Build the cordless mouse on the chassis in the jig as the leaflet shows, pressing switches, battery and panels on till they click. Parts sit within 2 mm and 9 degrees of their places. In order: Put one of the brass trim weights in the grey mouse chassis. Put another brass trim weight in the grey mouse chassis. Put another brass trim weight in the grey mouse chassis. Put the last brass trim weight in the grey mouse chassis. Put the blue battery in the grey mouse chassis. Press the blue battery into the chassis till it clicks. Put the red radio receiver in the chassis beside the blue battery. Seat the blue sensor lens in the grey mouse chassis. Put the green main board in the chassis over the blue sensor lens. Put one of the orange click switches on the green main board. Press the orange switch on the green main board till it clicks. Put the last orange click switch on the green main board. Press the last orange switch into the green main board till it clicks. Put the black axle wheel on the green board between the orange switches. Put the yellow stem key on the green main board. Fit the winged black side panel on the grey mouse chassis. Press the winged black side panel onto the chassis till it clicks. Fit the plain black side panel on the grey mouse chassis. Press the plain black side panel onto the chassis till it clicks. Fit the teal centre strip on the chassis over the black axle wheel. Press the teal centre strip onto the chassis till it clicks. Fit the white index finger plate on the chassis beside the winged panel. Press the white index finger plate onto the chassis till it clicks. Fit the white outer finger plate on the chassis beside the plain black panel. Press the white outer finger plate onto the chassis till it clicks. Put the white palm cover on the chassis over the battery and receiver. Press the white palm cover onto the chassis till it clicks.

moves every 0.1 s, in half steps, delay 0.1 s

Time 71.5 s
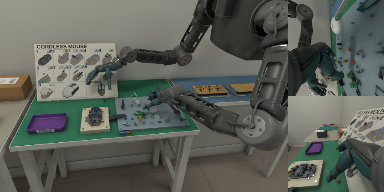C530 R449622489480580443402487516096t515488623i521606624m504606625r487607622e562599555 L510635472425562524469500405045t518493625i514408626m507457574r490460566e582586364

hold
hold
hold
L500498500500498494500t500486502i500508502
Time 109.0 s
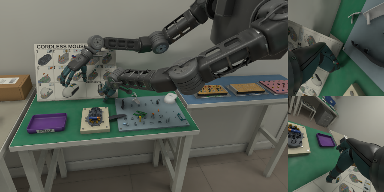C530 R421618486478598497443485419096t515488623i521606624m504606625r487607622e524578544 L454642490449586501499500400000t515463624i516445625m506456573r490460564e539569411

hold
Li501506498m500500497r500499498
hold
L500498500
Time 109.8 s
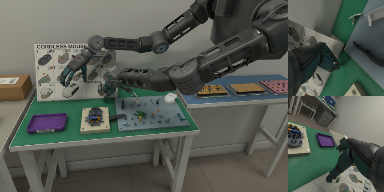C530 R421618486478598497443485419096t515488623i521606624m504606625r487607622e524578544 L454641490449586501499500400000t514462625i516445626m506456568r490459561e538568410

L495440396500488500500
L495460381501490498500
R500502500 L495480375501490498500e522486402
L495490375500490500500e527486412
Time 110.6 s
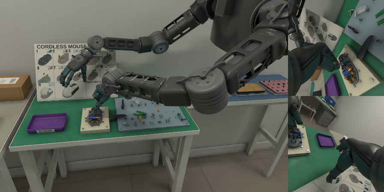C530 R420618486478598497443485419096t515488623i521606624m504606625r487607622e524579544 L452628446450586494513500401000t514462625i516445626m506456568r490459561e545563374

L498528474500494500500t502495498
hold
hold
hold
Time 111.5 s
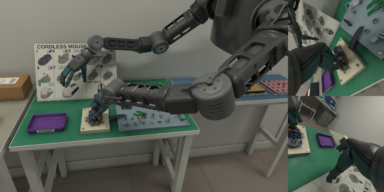C530 R421618486478598497443485419096t515488623i521606624m504606625r487607622e524579544 L451633438450586491517500401000t515463624i516445626m506456568r490459561e548564371

hold
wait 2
L502500501503498499500
L503500499507494498500
hold
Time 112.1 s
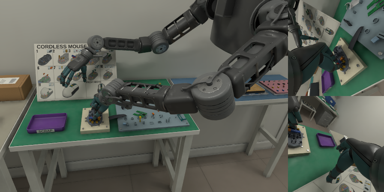C530 R421618486478598497443485419096t515488623i521606624m504606625r487607622e524579544 L451633438450586492518501402000t515463624i516445626m506456568r490459561e548564371

L501502498
L500504500
L499506502
L500508500
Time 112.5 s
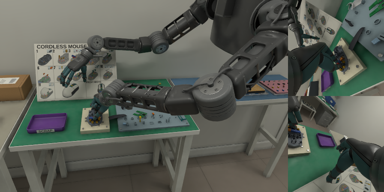C530 R420618486478598497443485419096t515488623i521606624m504606625r487607622e524579544 L452633438451587493520503402000t515463624i516445626m506456568r490459561e549565371

L500510500
L500508500
L500506500
L500500500
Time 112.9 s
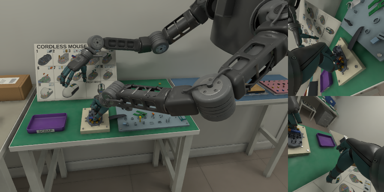C530 R421618486478598497443485419096t515488623i521606624m504606625r487607622e524579544 L452635438451587493520503402000t515463624i516445626m506456568r490459561e549566372

hold
hold
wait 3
Lt500497499i500503499
Lt500499500i500501500
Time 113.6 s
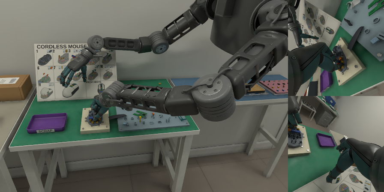C530 R421618486478598497443485419096t515488623i521606624m504606625r487607622e524579544 L452635438451587493520503402000t515463624i516445626m506456568r490459561e549566372

Lt500502500i500498500
Lt500503500i500497500
hold
Lt500501500
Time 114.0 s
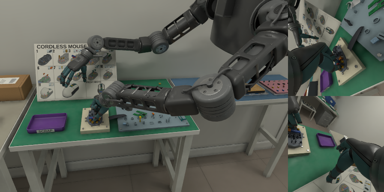C530 R421618486478598497443485419096t515488623i521606624m504606625r487607622e524579544 L452635438451587493520503402000t515465625i516445626m506456568r490459561e549566372

L502496501t500499500
L502490501t500498500i499498500
L500480500i499497500
L498470499t500499500m500500502r500501502
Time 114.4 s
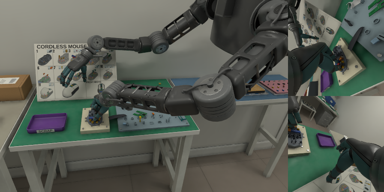C530 R421618486478598497443485419096t515488623i521606624m504606625r487607622e524579544 L452634438451587493520503402001t515465624i516443626m506456568r490459561e549565371

L499468497i500499500m500501503r500501504
L501480498m500501504
Lm500501503r500500503
Lm500500502
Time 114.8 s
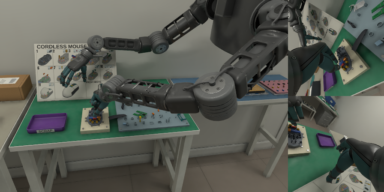C530 R420618486478598497443485419096t515488623i521606624m504606625r487607622e524579544 L452629438451587493520503402000t515465624i516441626m506457571r490460564e549563369

Lm500499502
hold
Lt499504501i499495501
Lt499516503i498481503
Lt500533502i499465501
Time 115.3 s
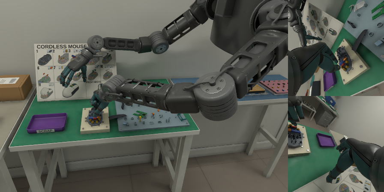C530 R421618486478598497443485419096t515488623i521606624m504606625r487607622e524579544 L452629438451587493520503402003t515466625i515439626m506456574r490460566e549563369

Lt500541498i499460497
L500498500t501533496i501471496
Li501485496
hold
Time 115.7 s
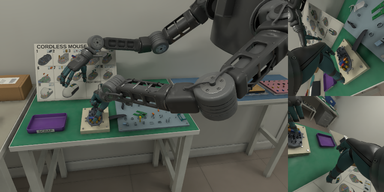C530 R421618486478598497443485419096t515488623i521606624m504606625r487607622e524579544 L452628438451587493520503402066t515508624i515397624m506456574r490460566e549563369

hold
L508500500t500497501i500503501
L516498501501500496500t500489501i500511500
L523498501500502492500
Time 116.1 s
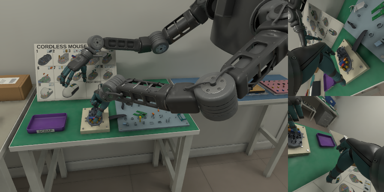C530 R420618486478598497443485419096t515488623i521606624m504606625r487607622e524579544 L453628438451587493520503402067t515510624i515400626m506456574r490460566e549563369

L523498501500504485500t500488499i500509497
L527496502499506483500t500491495i500510487
L529496501500506481500t500489489i501512482
L531498501501506484500t500488483i501510485
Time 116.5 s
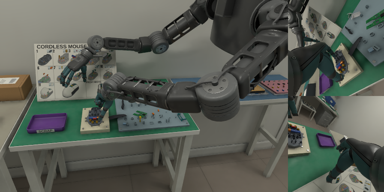C530 R420618486478598497443485419096t515488623i521606624m504606625r487607622e524579544 L458628439459591494517501401043t516495622i515417619m506456574r490460566e550562368

L533502502501506484500t500489486i501509493
L535502502501506484500t501488492i501510499
L535502502501506482500t501490497i501512500
L534504500501504484500t502488499i501505500
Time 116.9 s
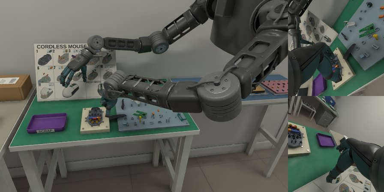C530 R421618486478598497443485419096t515488623i521606624m504606625r487607622e524579544 L464628439468595496513500401025t516482607i517428608m506456574r490460566e550562366

L534506500501504484500i501505500
L535510500501506484500
L533510502501506482500t499502500e498496499
L531512501501506482500t499505500i500504499m500500498r500500499
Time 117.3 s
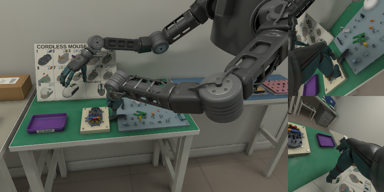C530 R421618486478598497443485419096t515488623i521606624m504606625r487607622e524579544 L473630440481598498509500400009t518470606i518436608m506456574r490460566e551562365

L527514502501506484500t500499500i500501500m500501500r500500501
L525520501501506484500t500499499i500502499m500500499r500500499
L523522501503506484500t501496500i500499500m500500501r500500501
L516526501502504486500t500500499i500501500r500500499
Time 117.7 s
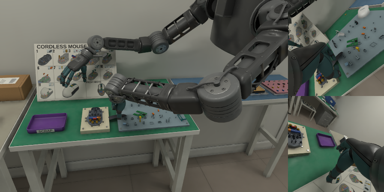C530 R421618486478598498443485419096t515488623i521606624m504606625r487607622e524579544 L479633440493600500505500400009t517471606i518438607m506457573r490460565e550562366

L513530500501504490500t500499500i500501500m500500498r500500498
L508528500t500499500i500499500m500500501r500500501
L504522499r500500501
hold
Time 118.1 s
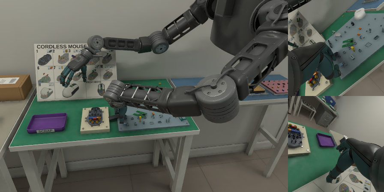C530 R420618486478598498443485419096t515488623i521606624m504606625r487607622e524579544 L481638440499600501503501400008t517470606i518438607m506457572r490460564e550565369

hold
L499500502
hold
hold
L506510500499500502500
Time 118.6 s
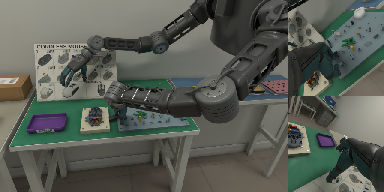C530 R421618486478598497443485419096t515488623i521606624m504606625r487607622e524579544 L481640440499600501503501400008t518470606i518436608m506457574r490460566e550566369

L510518501499502504500
L511526499
L504526499499500502500
L500518500
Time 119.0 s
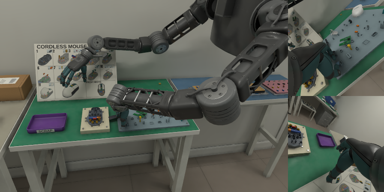C530 R421618486478598497443485419096t515488623i521606624m504606625r487607622e524579544 L483643440497600500502500400008t518470606i518436608m506457574r490460566e551567369

hold
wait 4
L499500497
hold
hold
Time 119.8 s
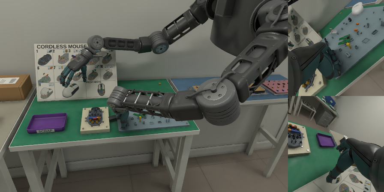C530 R421618486478598497443485419096t515488623i521606624m504606625r487607622e524579544 L483645440496600500502500400008t518470606i518436608m506457574r490460566e552568370

hold
Lt500495500i500505500
hold
hold
Li501505500
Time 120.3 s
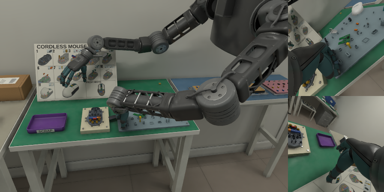C530 R421618486478598497443485419096t515488623i521606624m504606625r487607622e524579544 L483645440496600500502500400005t518468606i518438608m506457574r490460566e552568370

Li501505500
Lt500499500
Lt500501499i500501499
Lt500500499m500500498r500500498
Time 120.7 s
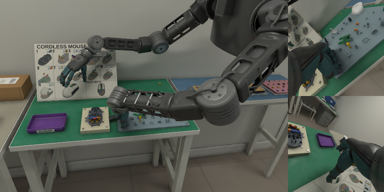C530 R421618486478598497443485419096t515488623i521606624m504606625r487607622e524579544 L483645440496600500502500400000t517465606i519444608m506457574r490460566e552568370

Lt500498499i500502499m500500497r500500497
hold
Lm500500497r500499498
hold
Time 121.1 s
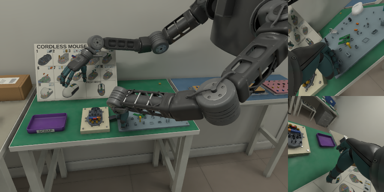C530 R421618486478598497443485419096t515488623i521606624m504606625r487607622e524579544 L483645440496600500502500400001t517466606i519444608m506456572r490460564e552568370

Lm500500498r500499499
hold
L500492500
L500478500
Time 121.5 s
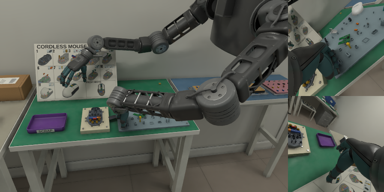C530 R421618486478598497443485419096t515488623i521606624m504606625r487607622e524579544 L483645440496600500502500400001t517466606i519444608m506456570r490459562e552568370

L502454513
L510428536e488470486
L517418566e480468496
L523430589e475476513
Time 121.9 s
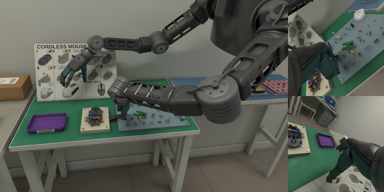C530 R421618486478598497443485419096t515488623i521606624m504606625r487607622e524579544 L484634444496600500502500400001t517466606i519444608m507456569r490459562e551565368

L528448605e472490531
L530462612e468494542
L530472614e468498551
L530482614e469502560
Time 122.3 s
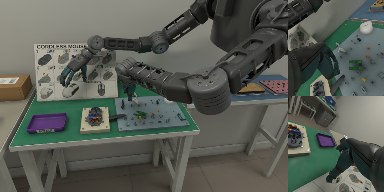C530 R421618486478598498443485419096t515488623i521606624m504606625r487607622e524579544 L489624465497600500502500400001t517466606i519444608m507456569r490459562e545561373

L532492614e471506568
L531504616e474510576
L526516600e482514572
L518530570e492516554
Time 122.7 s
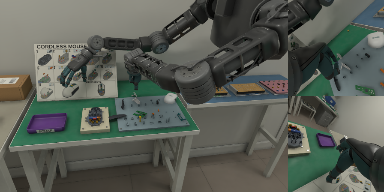C530 R420618486478598498443485419096t515488623i521606624m504606625r487607622e524579544 L495623489497600500502500400001t517466606i519444608m507456569r490459562e539562386

L510528536
L504518514
L501504503
hold
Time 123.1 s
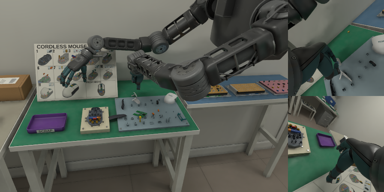C530 R421618486478598498443485419096t515488623i521606624m504606625r487607622e524579544 L497627496497600500502500400001t517466606i519444608m507456569r490459562e538565395

hold
L518502522500510500500
L535504549501520498500
L554514575501528498500
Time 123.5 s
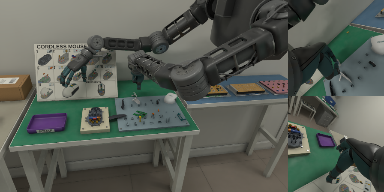C530 R420618485478598497443485419096t515488623i521606624m504606625r487607622e524579544 L499628499497600500498500400001t517466606i519444608m507456569r490459562e538565395

L558528583501532498500
L559550579501534498500
L551566566501532496500
L533568544501520498500
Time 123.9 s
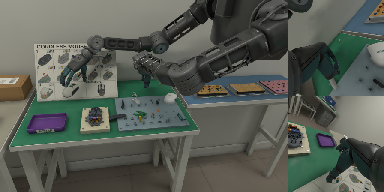C530 R420618486478598498443485419096t515488623i521606624m504606625r487607622e524579544 L509633513499600501479501402001t517466606i519444608m507456569r490459562e538569410

L514558521500510500500
L503536505
hold
L500500500
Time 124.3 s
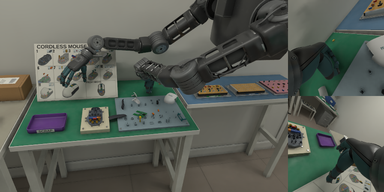C530 R421618486478598498443485419096t515488623i521606624m504606625r487607622e524579544 L514645519500600501469501405001t517466606i519444608m507456569r490459562e542573420

hold
hold
L500502500500498500500
L499506502499496497500
L499510502499494497500
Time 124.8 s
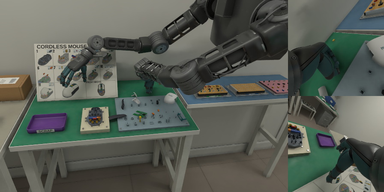C530 R421618486478598497443485419096t515488623i521606624m504606625r487607622e524579544 L514645519500600501470501405001t517466606i519444608m507456569r490459562e542573420

L499510502499496497500
L498510499
L500508500
L500506500
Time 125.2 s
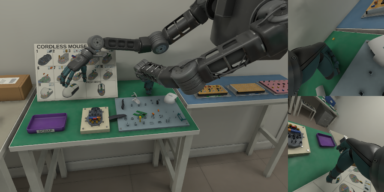C530 R421618486478598497443485419096t515488623i521606624m504606625r487607622e524579544 L514647519501600500472501404001t517466606i519444608m507456569r490459562e543574421

hold
hold
L500502500
hold
L500500500
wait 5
Lt501498499
Lt500499500i500501500
